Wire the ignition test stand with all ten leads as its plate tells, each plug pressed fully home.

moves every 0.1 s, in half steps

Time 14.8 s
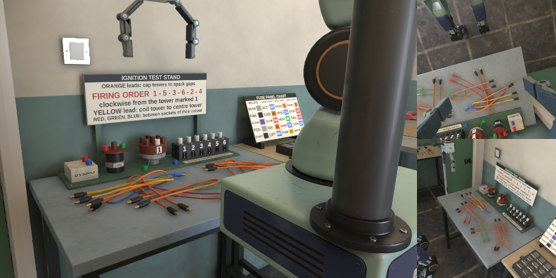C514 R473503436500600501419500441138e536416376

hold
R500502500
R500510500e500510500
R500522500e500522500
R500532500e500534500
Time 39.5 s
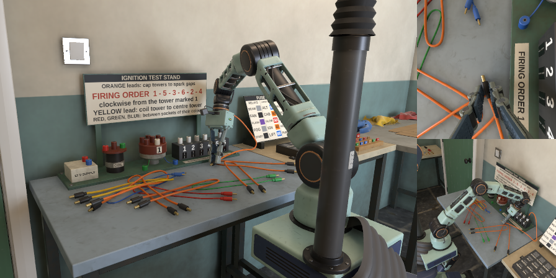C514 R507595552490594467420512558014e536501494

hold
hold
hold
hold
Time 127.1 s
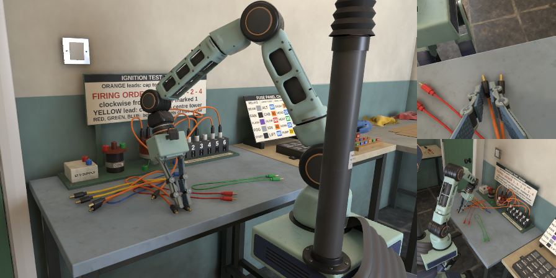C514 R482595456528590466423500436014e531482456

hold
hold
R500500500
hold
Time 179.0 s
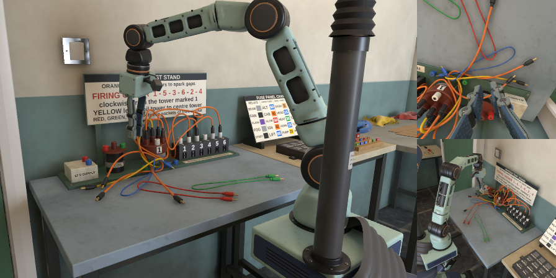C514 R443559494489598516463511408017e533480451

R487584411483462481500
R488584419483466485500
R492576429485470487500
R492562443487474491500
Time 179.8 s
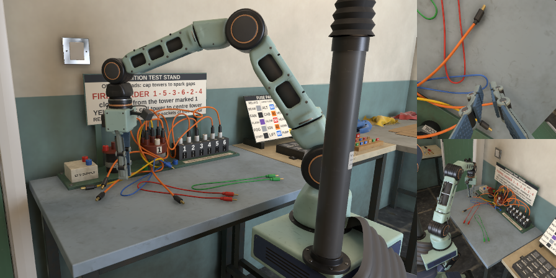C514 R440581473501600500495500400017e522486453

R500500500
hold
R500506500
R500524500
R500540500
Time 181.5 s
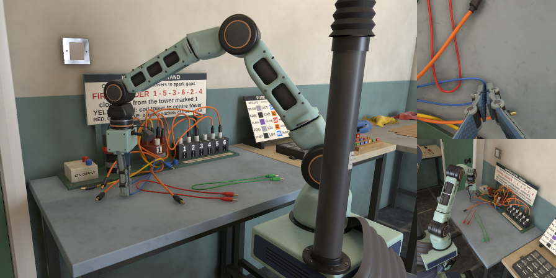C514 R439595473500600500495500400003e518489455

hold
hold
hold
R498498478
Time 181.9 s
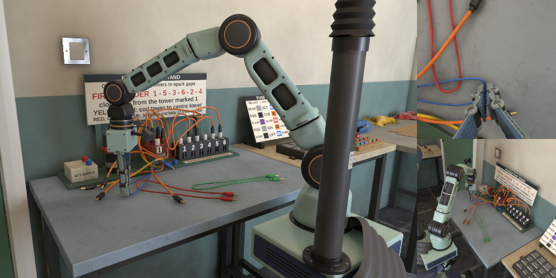C514 R439595473500600500495500400002e518489455

R496494454
R494494429
R491496415
R489496409
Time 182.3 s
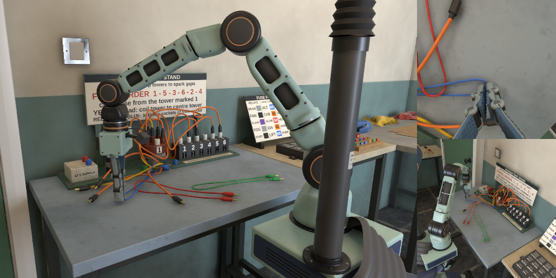C514 R438594460500600500495500400002e518488450

R489498409
R491500413
R491502417
R491500435
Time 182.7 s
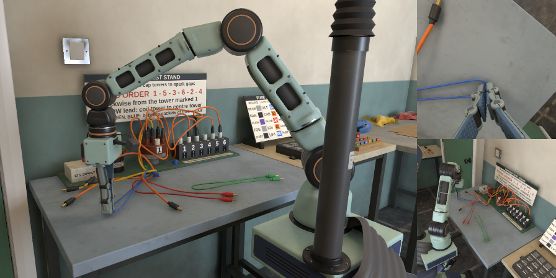C514 R436594441500600500495500400002e517488443

R493500455
R498502478
hold
R500500500
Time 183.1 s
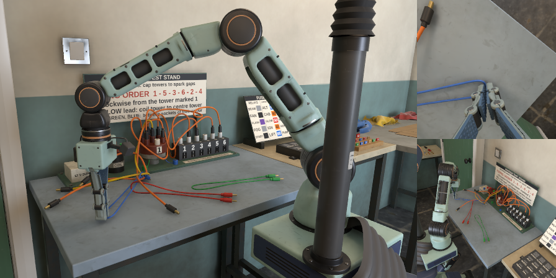C514 R435594435500600500495500400002e516489441

hold
hold
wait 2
R500500496
R503500492
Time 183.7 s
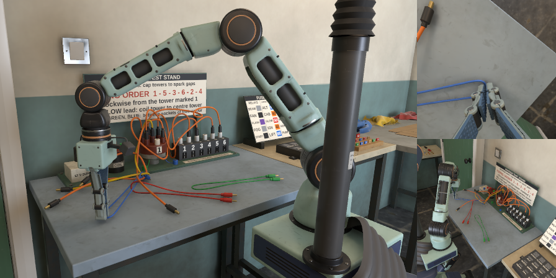C514 R435594435500600500495500400002e516488441

R505500488
R505500488
R503500488
R503500488
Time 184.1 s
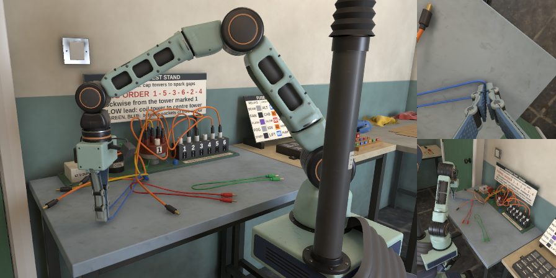C514 R436594432500600500495500400002e516488440

R505500488
R505500488
R503500490
R503500490
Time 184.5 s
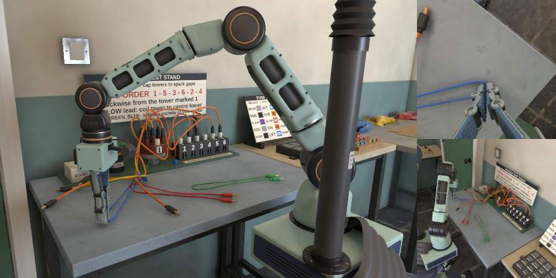C514 R437594430500600500495500400002e517488439

R503500488
R505500488
R505500488
R505500488
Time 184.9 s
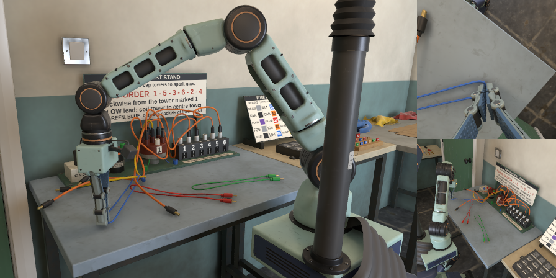C514 R438594428500600500495500400002e518487438

R503500488
R503500488
R503500488
R503502488
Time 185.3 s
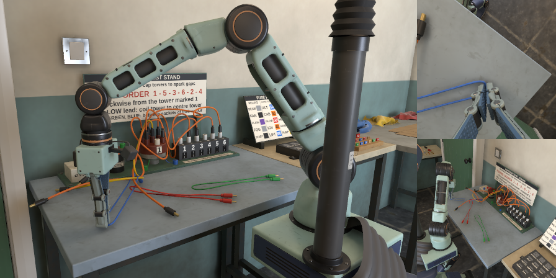C514 R439594426500600500495500400002e518487438

R503500488
R505500488
R505500490
R503500490
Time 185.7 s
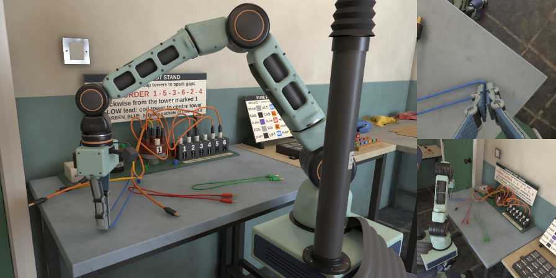C514 R439594423500600500495500400002e518486437

R503500488500500500500
R505500486
R505500486
R505500488
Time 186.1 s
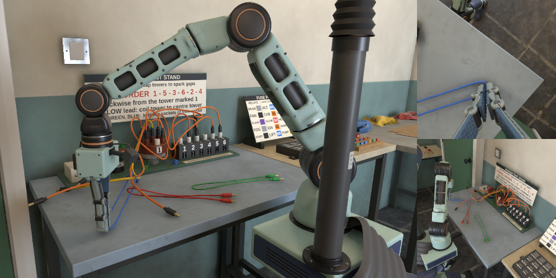C514 R440594421500600500495500400002e519486436

R503500488
R503500490
R503500490
R505500490
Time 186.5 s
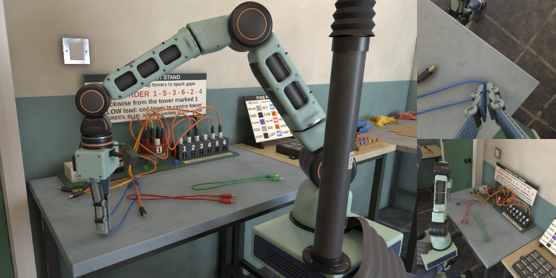C514 R441594419500600500495500400002e519486435

R505500490
R505500490
R505500490
R503500492
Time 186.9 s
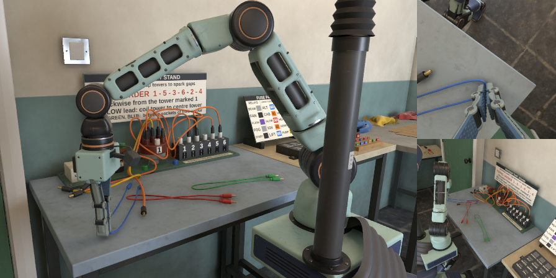C514 R442594416500600500495500400002e520486434

hold
hold
R500500500500500500515
hold
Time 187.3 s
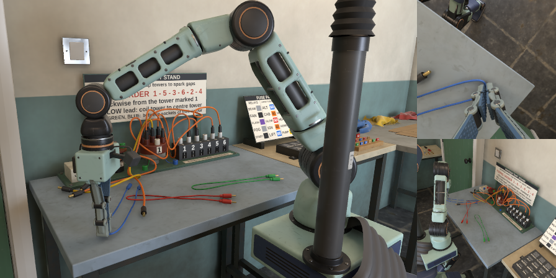C514 R442594416500600500495500400004e520486434

hold
hold
hold
R500492500
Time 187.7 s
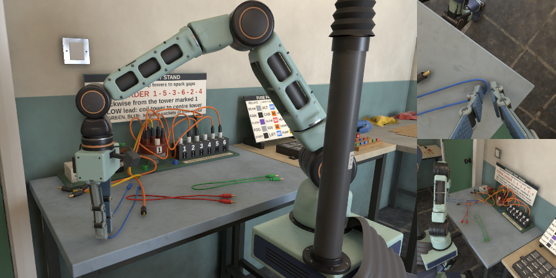C514 R442594416500600500495500400017e520486434

R500480500
R496458506
R491440513
R493450511
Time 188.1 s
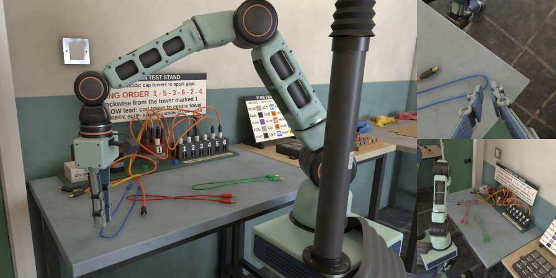C514 R441586417500600500495500400017e522484435

R496476504
hold
hold
R494498520498514500507
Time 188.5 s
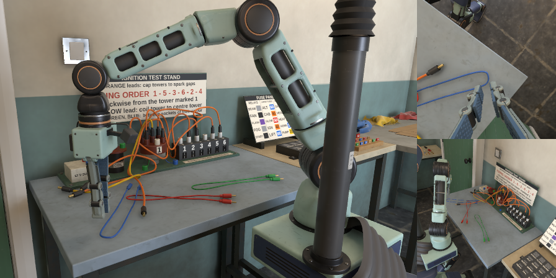C514 R441583418500600500495500400017e523484435

R485494541494532502500
R477490562492548503500
R472488576490560503500
R467486586488566503500
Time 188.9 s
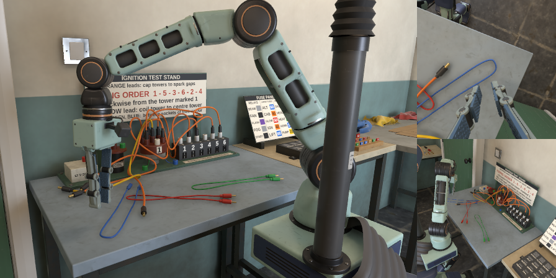C514 R436581430497600495463494407024e522484439

R467486592486572501500
R467488590484572499500
R467490592484570499500
R465492592482570497500
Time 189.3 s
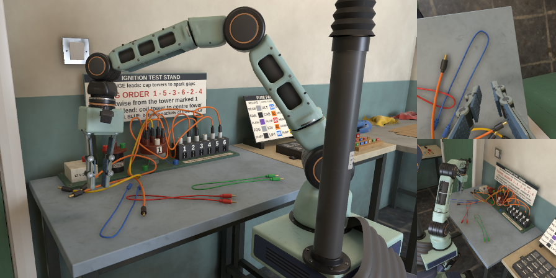C514 R429578450492599486421485440024e519487446

R467490590482570495500
R465492590483568493500
R465494590483568493500
R467498590481568490500
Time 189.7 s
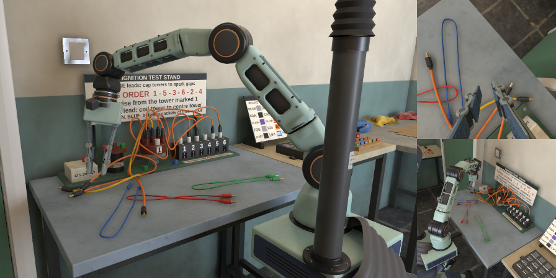C514 R422576470488597477402485491024e512494455

R467498590479568490500
R469498582481562488500
R472498572483554489500
R478500554487540491500
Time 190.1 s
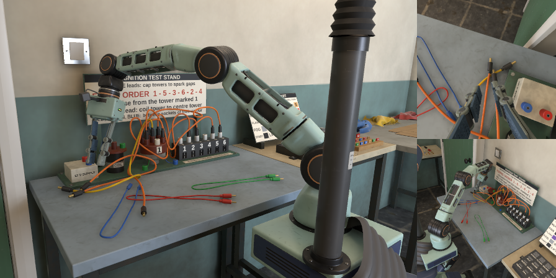C514 R415576488484594470407496538024e504507467

R487500537490526495500
R495500518496514498500
R498500506
hold
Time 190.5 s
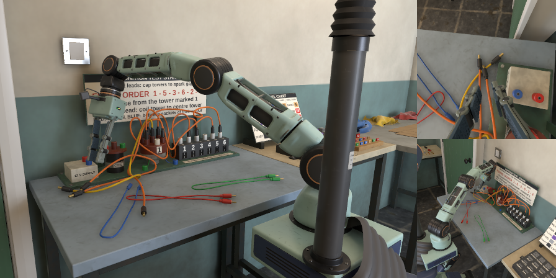C514 R413576493482593468413501549024e502513471

hold
R493514485500498502497
R484528473498498504500
R479540462498498504500
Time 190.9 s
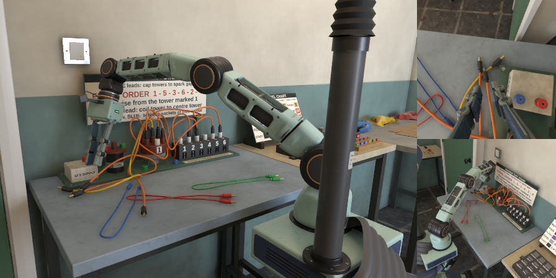C514 R412579490481592467413500549021e502512470

R479546462498498504500
R484544471
R491542485
R494534494
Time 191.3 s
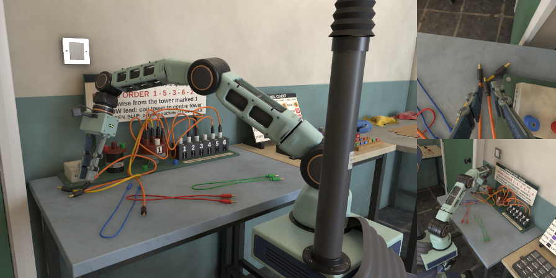C514 R408588484480592466412499548021e500513468

R496528496
R498518496
hold
hold
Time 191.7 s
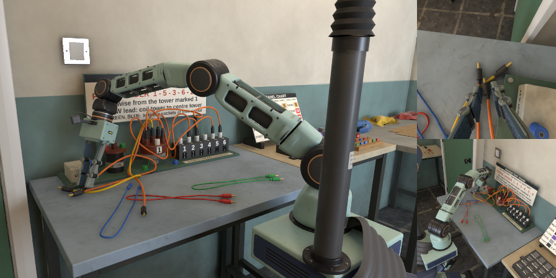C514 R408592483480592466412499548021e499514468

R500498500500500500479
hold
hold
hold
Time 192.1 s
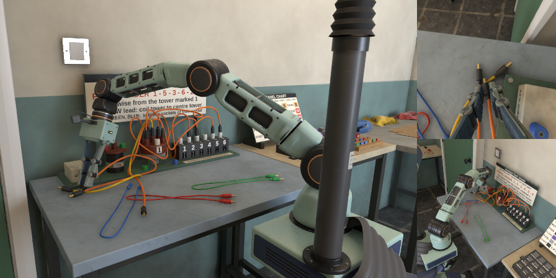C514 R408592483480592466412499548014e499514468

hold
hold
hold
hold
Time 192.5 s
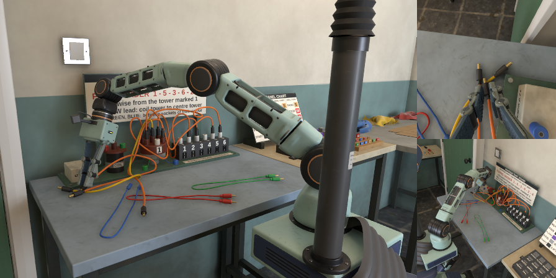C514 R408592483480592466412499548013e499514468

R502478502502498500500
R508454507506496502500
R526432520519488508500e528446472
R545424536535478511500e552416454
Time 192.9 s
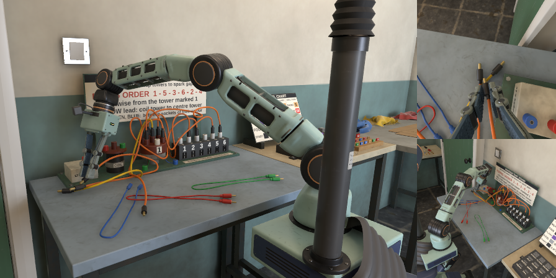C514 R410584485479593471410494544013e503508465

R564418551551468512500
R577422562559462511500
R585430567562462507500
R589436573564462503500
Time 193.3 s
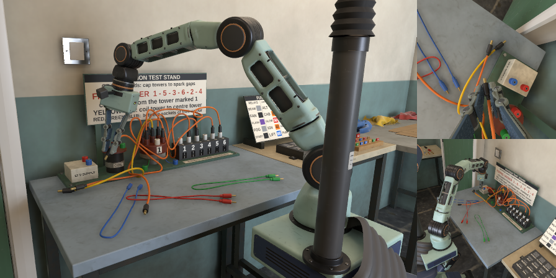C514 R426567498474596504404474512013e521487453

R592442575564464499500
R592446575563466495500
R594446578565466491500
R590452577563468487500
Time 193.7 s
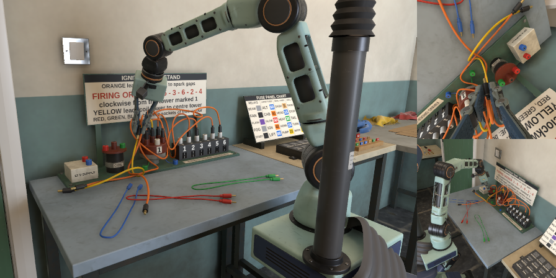C514 R446555514470586541406479473013e543475444

R572474582555474486500
R550498584545482488500
R516526572529490492500
R492540552512496497500
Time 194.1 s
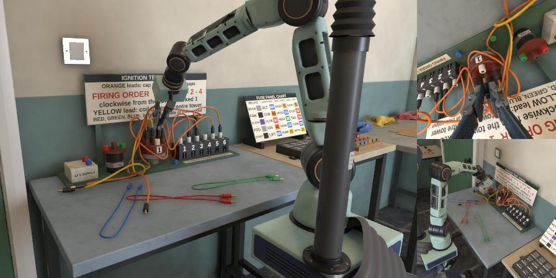C514 R457553530468572562411498455013e549473442

R485540539504500498500
R488530529
R493516515
R498506504
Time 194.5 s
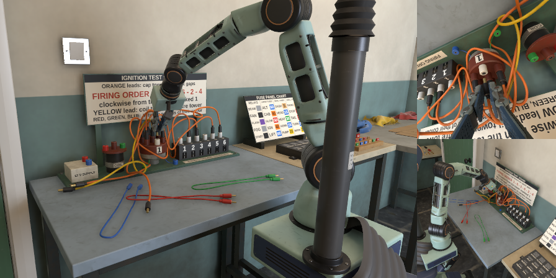C514 R454560536468571563411500455013e542475444

hold
hold
hold
hold
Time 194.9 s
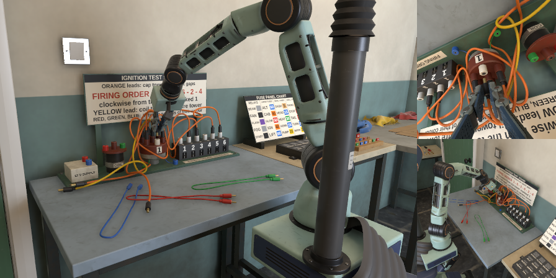C514 R454560536468571563411500455013e542475444

R500502500
R500504498502500502500
R500508496502500504500
R500510496502500504500
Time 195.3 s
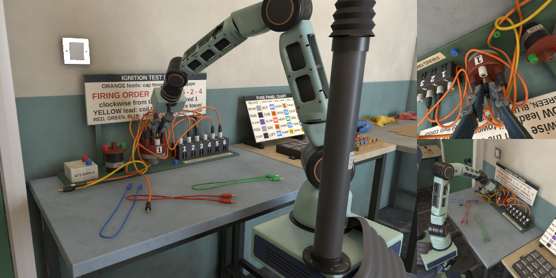C514 R454561535467570563411498455013e542475444

R500510498
R500512500
R500512500498500500500
R500510498
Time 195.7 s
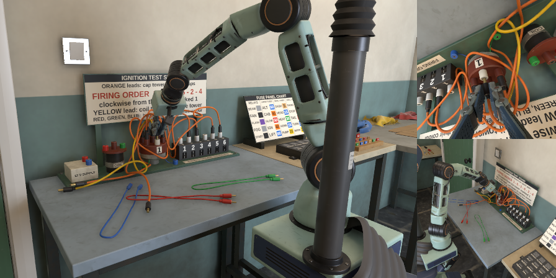C514 R454563535466570563411498455013e541476444

R502506494
R496506496
R492506499
R494506504
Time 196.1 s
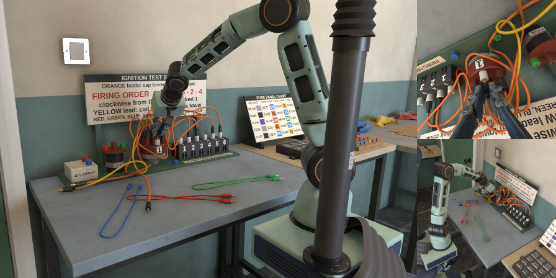C514 R454564535467570563410499456013e541476444

R498506506
R502506506
R504508502
R502508500498500500500
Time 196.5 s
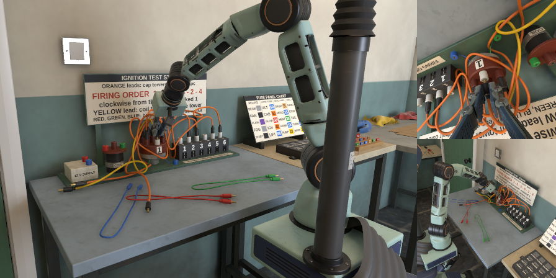C514 R455564535466570563411497455013e541476444

R498510500
hold
R498510500
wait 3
R498508500
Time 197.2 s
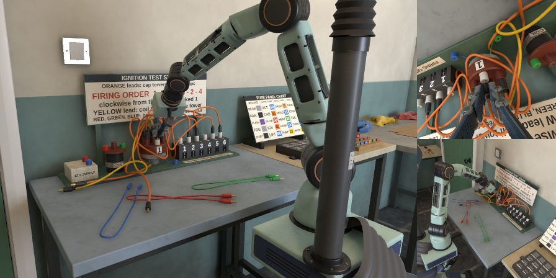C514 R455565535466570563411498455013e541476444

R498512500
R498516502496500498500
R498520502
R498524502
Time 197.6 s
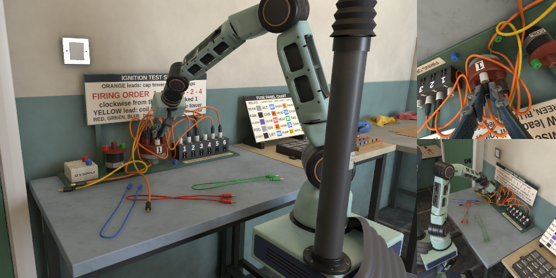C514 R454565535467571562411498455013e540476445

R498528500496500498500
R498532500
R498532500
R498534502
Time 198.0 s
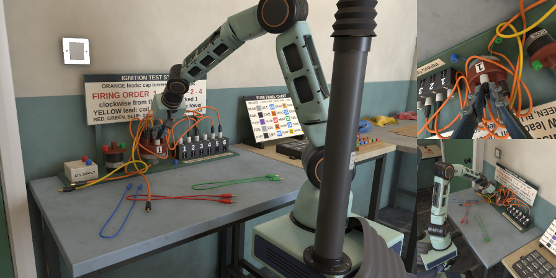C514 R454566535466570562411497455013e539476444

R498538502
R498544502
R498548502
R498552502
